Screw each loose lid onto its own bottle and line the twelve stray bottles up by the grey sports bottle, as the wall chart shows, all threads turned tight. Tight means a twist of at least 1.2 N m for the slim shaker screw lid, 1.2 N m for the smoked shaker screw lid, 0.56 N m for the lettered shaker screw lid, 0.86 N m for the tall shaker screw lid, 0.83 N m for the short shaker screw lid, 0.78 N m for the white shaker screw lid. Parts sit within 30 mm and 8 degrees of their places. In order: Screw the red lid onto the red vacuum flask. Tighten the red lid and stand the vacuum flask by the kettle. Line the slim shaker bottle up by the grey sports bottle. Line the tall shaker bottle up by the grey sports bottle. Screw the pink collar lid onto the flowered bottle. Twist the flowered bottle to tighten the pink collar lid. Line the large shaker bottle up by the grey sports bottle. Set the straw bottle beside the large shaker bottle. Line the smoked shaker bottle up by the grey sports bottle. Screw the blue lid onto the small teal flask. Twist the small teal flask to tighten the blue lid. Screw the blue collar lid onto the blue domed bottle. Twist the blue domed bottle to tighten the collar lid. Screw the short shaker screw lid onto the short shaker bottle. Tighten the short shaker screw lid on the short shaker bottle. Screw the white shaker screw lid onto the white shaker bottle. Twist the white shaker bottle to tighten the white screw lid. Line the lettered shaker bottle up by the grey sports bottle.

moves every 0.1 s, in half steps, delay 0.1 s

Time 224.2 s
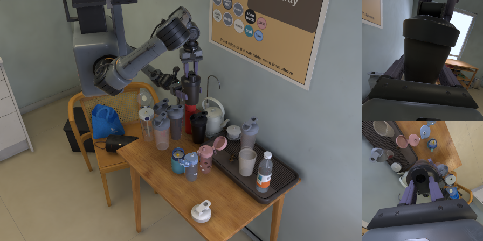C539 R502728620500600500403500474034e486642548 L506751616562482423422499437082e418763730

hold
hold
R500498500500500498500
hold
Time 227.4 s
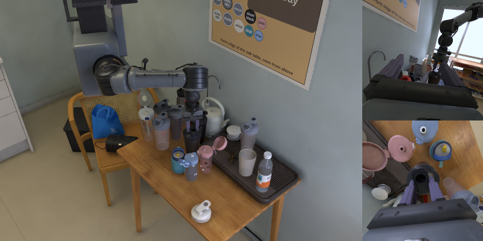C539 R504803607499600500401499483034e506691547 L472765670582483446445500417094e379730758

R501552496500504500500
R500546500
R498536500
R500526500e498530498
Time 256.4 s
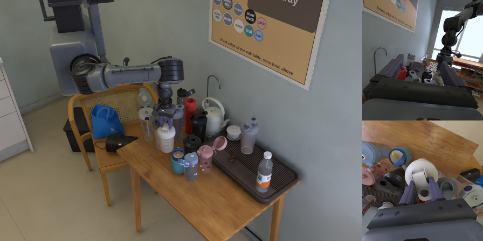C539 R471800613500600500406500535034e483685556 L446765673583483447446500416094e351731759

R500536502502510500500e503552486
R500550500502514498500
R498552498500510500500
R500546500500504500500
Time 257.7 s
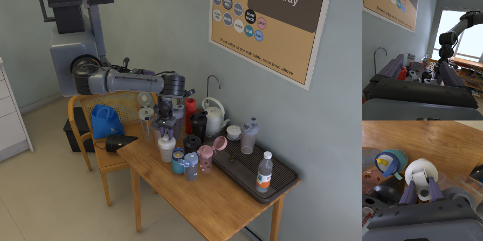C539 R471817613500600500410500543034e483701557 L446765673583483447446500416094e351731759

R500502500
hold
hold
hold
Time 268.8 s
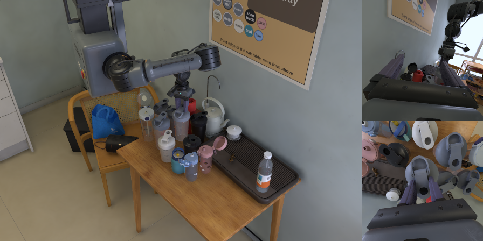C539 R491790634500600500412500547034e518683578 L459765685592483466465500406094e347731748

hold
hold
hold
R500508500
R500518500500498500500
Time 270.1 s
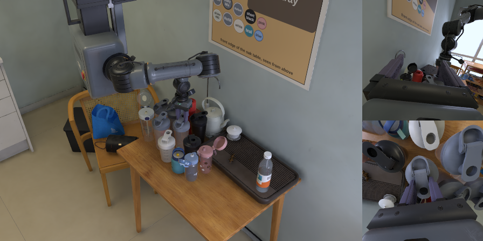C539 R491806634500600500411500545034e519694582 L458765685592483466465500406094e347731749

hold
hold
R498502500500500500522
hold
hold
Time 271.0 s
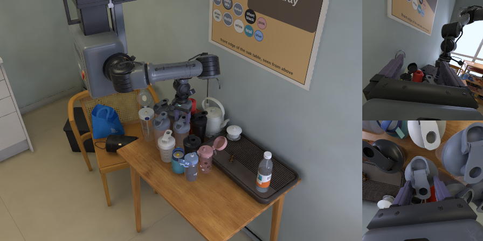C539 R491808634500600500411500545056e519695582 L459765685592483466465500406094e347731749

hold
R500490500
R500476500
R502462498
R502450498
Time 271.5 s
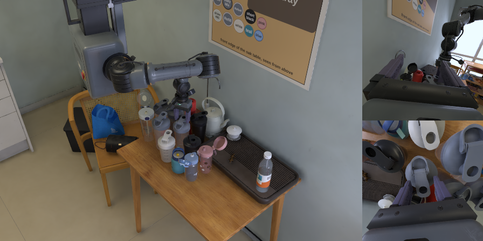C539 R491805634500600500411500545056e519693581 L458765685592483466465500406094e347731749

R506448491
R514450480
R530448463e497456446
R541444449e495454425
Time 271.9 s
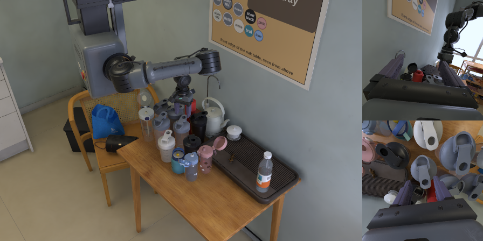C539 R493793631500600500411500545056e519683572 L458765685592483465465500406094e347731749

R541448447e491462423
R536456454e487466434
R527468467e489480453
R516480479e493490472
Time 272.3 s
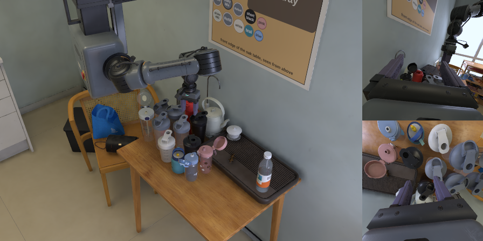C539 R502782621500600500411500545056e517676557 L459765685592483465465500406094e347731749

R506492491
hold
hold
hold
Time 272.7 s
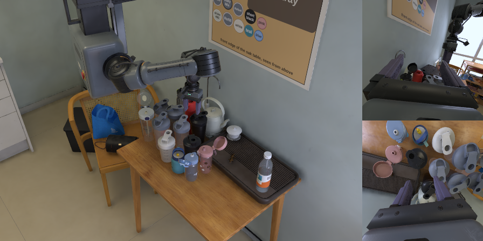C539 R503780619500600500411500545056e516676555 L458765685592483465465500406094e347731749

hold
hold
hold
hold
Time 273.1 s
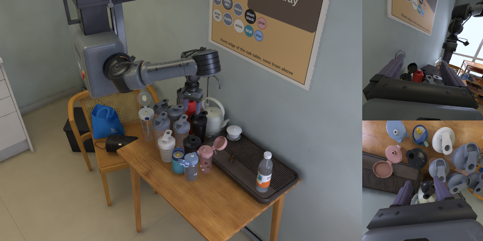C539 R503780619500600500411500545056e516676556 L459765685592483466465500406094e347731749

hold
hold
hold
hold
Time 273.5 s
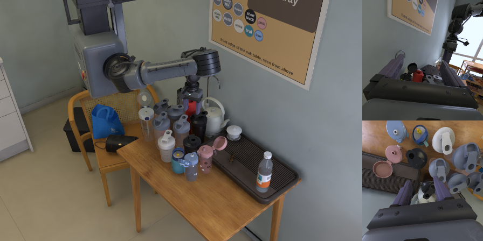C539 R503780619500600500411500545056e516676556 L459765685592483466465500406094e347731749

done
